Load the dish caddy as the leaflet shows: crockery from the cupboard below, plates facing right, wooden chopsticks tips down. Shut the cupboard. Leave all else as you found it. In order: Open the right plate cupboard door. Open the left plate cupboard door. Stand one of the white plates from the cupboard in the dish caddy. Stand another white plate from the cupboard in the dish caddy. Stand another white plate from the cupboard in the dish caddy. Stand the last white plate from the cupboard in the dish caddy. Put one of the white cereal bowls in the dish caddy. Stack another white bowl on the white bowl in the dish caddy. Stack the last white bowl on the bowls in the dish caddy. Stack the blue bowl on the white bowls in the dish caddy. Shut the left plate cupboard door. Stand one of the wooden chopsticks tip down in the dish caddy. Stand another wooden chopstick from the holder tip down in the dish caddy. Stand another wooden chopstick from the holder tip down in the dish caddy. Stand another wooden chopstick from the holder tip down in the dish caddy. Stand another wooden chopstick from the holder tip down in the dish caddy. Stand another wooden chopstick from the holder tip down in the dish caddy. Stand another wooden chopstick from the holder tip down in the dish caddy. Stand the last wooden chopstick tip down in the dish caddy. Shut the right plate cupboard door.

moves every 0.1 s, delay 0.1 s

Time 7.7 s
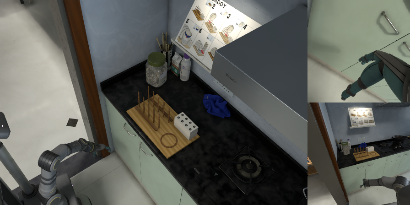C550 R420938507500600500590500543080t513490603i518589604m503590605e376840438

hold
B498500506
B494500521
B490499539
R500499499 B486498552
B485498556
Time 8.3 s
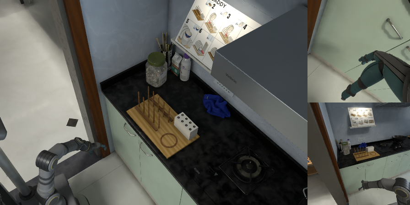C550 R411938511500600500587500550080t513490603i518589604m503590605e373840438

B487499550
B491499535
B496500516
R501500500
hold
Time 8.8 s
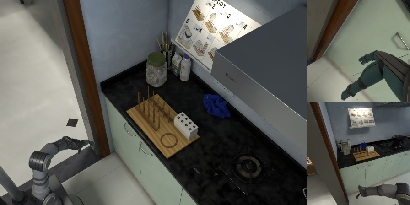C550 R394938515500600500580500560080t513490603i518589604m503590605e365840438

hold
R503498499
R519488495503499501500t500505501i500495501m500495500
R537477491506499501500t500507501i500493501m500492500
R551469487509497500500t500511501i500488501m500488500
R556467484511496497500t500513500i500488500m500488500
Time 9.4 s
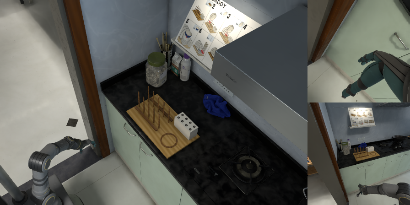C550 R399935514499600502580499560078t513494604i518584605m503585605e364840436

R557467481513494494500t500512500i500489500m500488500
R556467478514494492500t500511500i500490500m500488500
R554467475515494490500t500513500i500489500m500488500
R552467471516494489500t500504500i500499500m500499500
R551467468516494488500t501513498i500493499m500497499
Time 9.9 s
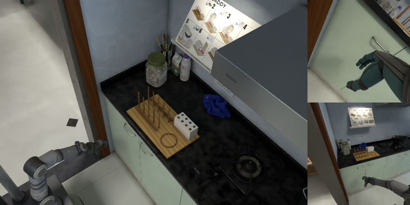C550 R422922507506598521574482565042t513512605i518567606m503566605e362838427

R549468465516495487500t500501500i500496500m500496500
R548470466516498485500t500502500i500495500m500495500
R547472469516501483500t500501500i500498500m500499500
R547475473515504482500t501514497i500491498m500497499
R545478477513506481500t500503500i500497500m500499500
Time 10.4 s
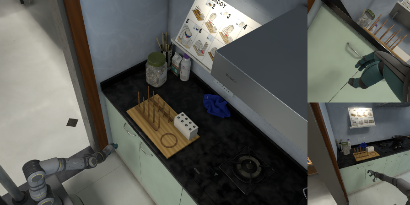C550 R443909494523587543564453561031t513518604i518561605m503562605e362837423

R544483480512507481500t499497500i500502500
R542487484511508481500i500505501
R540490486511509481500t500495501
R538492489510511481500
R536494490509512481500
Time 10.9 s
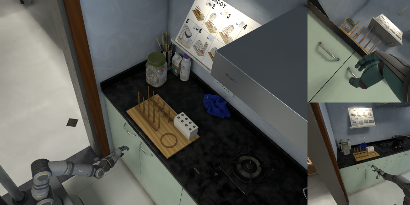C550 R461901487546571553554430547028t513519604i518560605m503561605e371839426

R533496492508512482500
R523498495505509488500
R512499498503505493500
hold
hold
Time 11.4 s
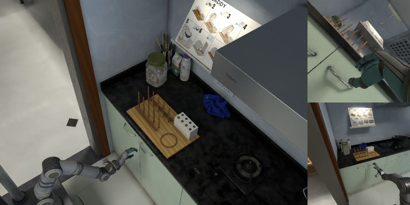C550 R475898484569551552541414530030t513518605i518561605m503561605e381843430

hold
hold
hold
R512511509t500503500i500498500
R524521517500499501500t500508499i500495499m500498500
R532527523t500502500i500499500m500499500
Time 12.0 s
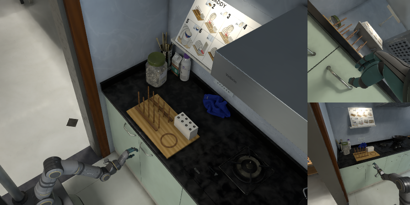C550 R477900485570550552540413530028t513519605i518560605m503561605e382844431

R531526522t500508498i500495499m500497499
R526521519t500499500i500499500m500498500
R521516515t500503500i500498500m500499500
R513509509t500508498i500495499m500497500
R507504505t500499500i500500501m500500501
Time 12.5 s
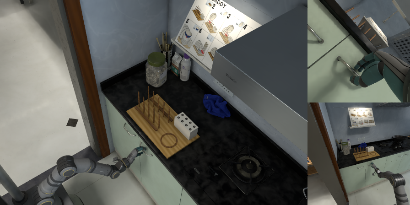C550 R488909494569550552540414530020t513524604i518556605m504558605e395853438

R502501501t500496501i500502501m500499501
hold
Rm500499500
hold
Rt500505500i500493500m500494500
hold
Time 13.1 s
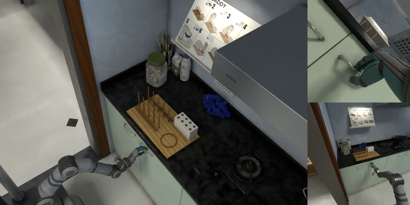C550 R489910494569550552540414530021t513523605i518556606m504557606e396854439

Rt500506500i500493500m500494500
Rt500505500i500495499m500494499
Rt500501499i500497499m500498499
Rt500505498i500495498m500497499
R495500494499499500500t500502500i500499500m500499500
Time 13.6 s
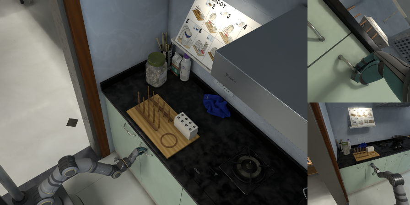C550 R489910494569550552540414530006t513529605i518547605m504548605e396854439

R485499484497497500500t500502500i500499500m500499500
R476499473495495499500t500505499i500497499m500499499
R470499465494493499500t501508497i499493497m500497498
R468499460493492498500
R468499455493491498500t500506498i499493498m500496499
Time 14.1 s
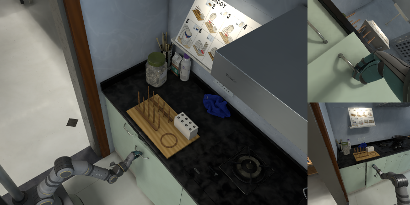C550 R481910486566553553537415537000t513534603i518546605m503548605e392850435

R469499452493490498500t500506498
R471499449493489498500i500496499
R474499449493489497500t500507498
R477499450493490497500t500505498i500498499
R481499452493491496500t499504499i500499500m500499500
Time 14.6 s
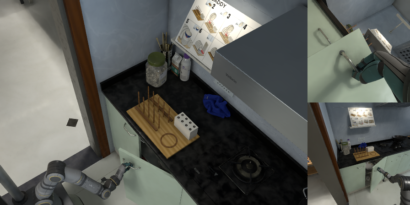C550 R469910466561556557528418551000t513534603i517543604m503546605e386845426

R484499454494491496500t499503499i500498499
R488500462495493497500t499502500i500499500
R493500476497495498500m500499500
Rt500501500i500501500m500501500
Rm500500499
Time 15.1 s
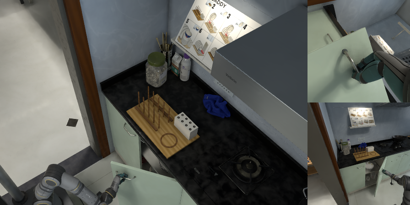C550 R463910450558557558519421559000t512533604i517543605m503545605e385844421

Rt500498501i500504501m500502500
hold
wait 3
Rt500494499i500506500m500506500
Rt500491499i500509500m500509500
Rm500508500
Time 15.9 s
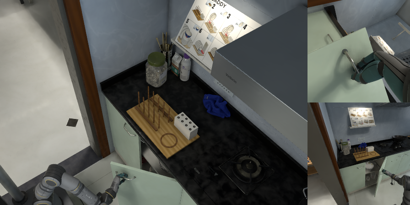C550 R463910450558557559518421559009t512529605i518550605m503550605e385844421

Ri500505500
hold
Rt501500500
R495490494500502500500i500499500
R489477486500505499500m500499500
R493464485499510498500t500501500m500499500
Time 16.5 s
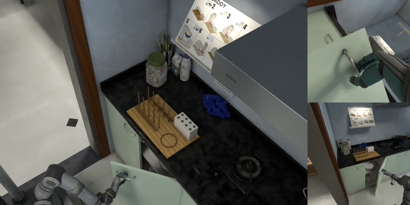C550 R463909450558557558518421559021t513522604i518556605m503556605e385844421

R503459492498516498500t500505499i500496499m500498500
R514458501497521498500t500502500i500497500m500497500
R518459506497523498500t500503500i500496500m500495500
R519462509497523499500t500502501i500496500
R518467511496521501500i500495500m500495500
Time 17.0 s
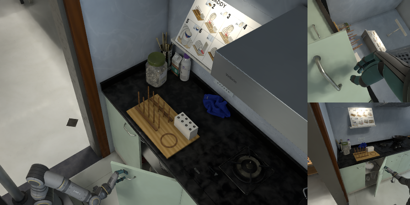C550 R464895446569557545527422556015t513525604i517553605m503554605e366838418

R519473515495519505500t500503500i500495500m500495500
R519480520495517508500t500504500i500495500m500495500
R519486526494514512500t500505500i500495500m500495500
R517493532494511515500i500495500m500495500
R513498536495509518500t500505500
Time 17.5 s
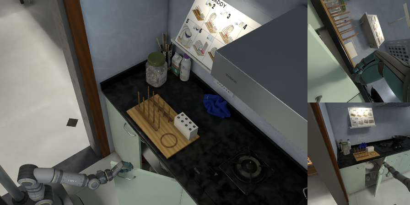C550 R472883451576562520547427551004t513529604i518546605m503546605e357837418

R509502538495507520500t500505500
R504504536495506521500t500505500
R500504532495506522500t500504498i500496498m500498499
R497504527495506522500t500506498i500495498
R495503522495506523500t500504499i500496499
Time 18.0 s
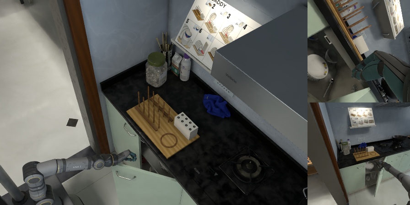C550 R476884466555583505572450548000t513534605i518543606m503542605e362837421

R493501516495505523500t501504499
R492499511495504523500
R491498507495501524500
R491498504496498524500
R493499501498495524500
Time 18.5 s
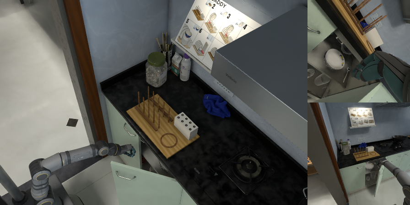C550 R472885473528596496586477546000t513535605i518542606m503541605e369839426

R494500498501494523500
R496513493502494519500
R496529488502496513500
R493535477501500507500
R490530466500504503500
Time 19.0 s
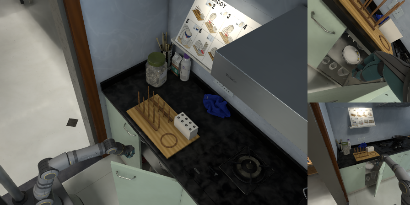C550 R468888472495600495585506552000t513535605i518542606m503541605e377841428

R486517455500507501500
R485508449500508500500
R485503444500509500500
R487500444500509500500t500503499
R490500444499510501500
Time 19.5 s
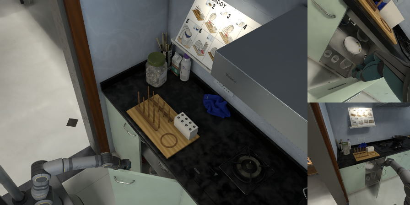C550 R463896454493600497589508545000t513535604i518543606m503541605e369838422

R493500443499510501500
R496500443500510501500
R498500444500510500500t501508497i499494497m500498499
R501500447500509500500t501510496i499492497m500497499
R504500451499509500500t501510496
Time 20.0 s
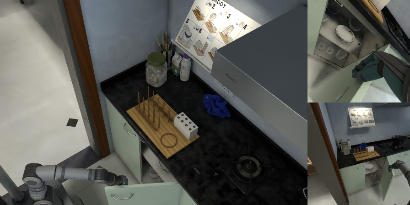C550 R460896432492600498594508533000t513535604i518542606m503541605e362837419

R506500454499508500500m501497499
R507500458500508500500t501506498i498495498m501498499
R508500463500507500500t501504498m500499499
R508500467500506500500t501501500i499499500m500501500
R508500471499505500500t501502499i500498499m500499500
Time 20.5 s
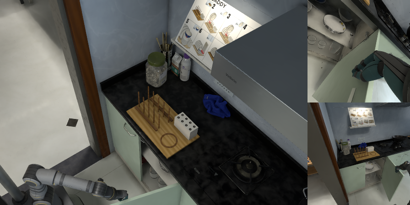C550 R462896411492600499598508520000t512536604i518542605m504541605e364838418

R508500474500505500500m500499500
R506500481500504500500
R504500489
hold
hold
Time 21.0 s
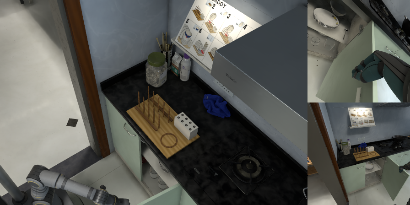C550 R465896401492600499599508514000t512534604i518540605m503540605e369838417

hold
hold
Rt500503499
R500499507
R500496526500500499500i501500500
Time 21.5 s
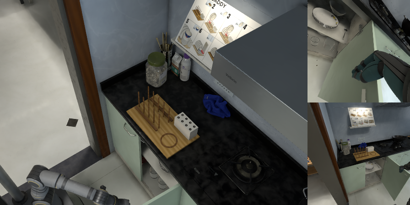C550 R465896401492600499599508514000t512534604i518540605m503540605e369838417

R503496547500499497500i501501500
R510501560500498494500t500500499i501504501m500503500
R518508564501498490500t500498499i501506501m500505500
R522512565502497487500t500491500i501513501m500511500
R522514565503496486500t500497501i500508501m500505501
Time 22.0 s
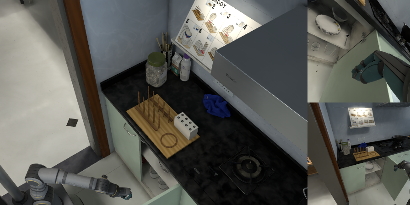C550 R467896418497600499599503515000t511533604i519541605m503543605e366838419

R519513566504495485500t501493501i500511501m500507501
R516513567505494485500t501497500i499505499
R512513568506493484500t501492500i499508499m500509500
R508512568507492483500t500499500i499501499m500502500
R502511568508492482500t500495500i500506500m500506500
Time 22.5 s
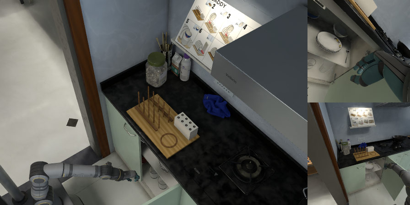C550 R476902446518598505596481521016t512525604i518554606m503553606e369838422

R497509569509491482500t501495500i500505500m500505500
R491506569509490482500
R486504569509489481500
R480501567510489481500t500499500
R476500566510490480500
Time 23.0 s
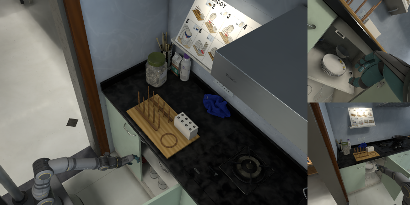C550 R476905473538590519586457529028t513519604i518560605m503560606e371839427

R471498564509490480500
R468496562509491479500
R464495559509491479500
R462495557509491479500
R460494555509490479500
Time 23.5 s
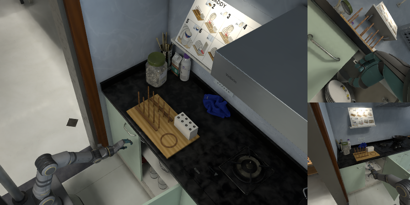C550 R463903503560570538562429532030t513518604i518561605m503560606e374841434

R463494548508491481500
R474496532506494487500
hold
hold
hold
